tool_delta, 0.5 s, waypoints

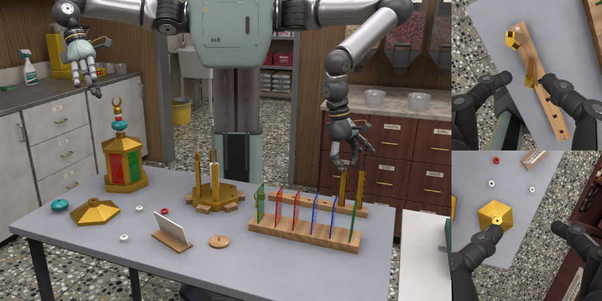R -382 245 1138, 32 90 -29, 13 -35 -93, 53, tips 0 -36 145, 23 103 129, 0 35 147, -23 103 129. L 362 484 1127, 20 97 -13, -78 8 -62, 32, tips 0 26 144, 23 -102 129, 0 -24 146, -23 -103 129. Base. Camera 1489, -1 36 93, 100 2 0

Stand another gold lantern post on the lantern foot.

R500500500500500500501t500500500i500500500m500500500r500500500 L495504518500500500494t500496500i500500500m500504500r500500500 B500500500
